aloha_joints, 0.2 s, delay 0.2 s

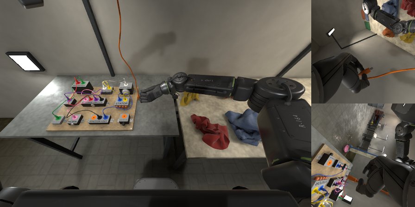R joints 87 32 -103 94 -19 33 24, 504 70 235, 48 75 -45, -83 56 3, 8, tips 14 25 91, 15 54 92, 5 36 62, -8 33 56, -18 33 50. L joints 137 52 -89 114 91 -47 -32, 483 91 620, 93 -2 -37, 0 100 -6, 2, tips 14 -29 90, 15 -48 91, 6 -38 53, -8 -36 47, -19 -36 42. Torso joints 820. Base. Head 0 50. Camera 131 1 621, 64 0 -77, 0 -100 0
[2.393, 0.911, -1.552, 1.993, 1.593, -0.823, -0.567, 0.02, 0.014, -0.029, 0.090, 0.015, -0.048, 0.091, 0.006, -0.038, 0.053, -0.008, -0.036, 0.047, -0.019, -0.036, 0.042, 1.524, 0.560, -1.792, 1.643, -0.327, 0.581, 0.412, 0.10, 0.014, 0.025, 0.091, 0.015, 0.054, 0.092, 0.005, 0.036, 0.062, -0.008, 0.033, 0.056, -0.018, 0.033, 0.050, 0.820, 0.000, 0.000, 0.000, 0.001, 0.873]

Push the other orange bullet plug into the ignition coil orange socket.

[2.393, 0.911, -1.552, 1.993, 1.593, -0.822, -0.568, 0.00, 0.016, -0.035, 0.087, 0.016, -0.042, 0.088, 0.006, -0.037, 0.053, -0.008, -0.036, 0.047, -0.018, -0.036, 0.042, 1.460, 0.491, -1.768, 1.538, -0.328, 0.608, 0.357, 0.10, 0.014, 0.025, 0.091, 0.014, 0.054, 0.092, 0.005, 0.037, 0.063, -0.008, 0.033, 0.055, -0.018, 0.033, 0.051, 0.820, 0.000, 0.000, 0.000, -0.002, 0.874]
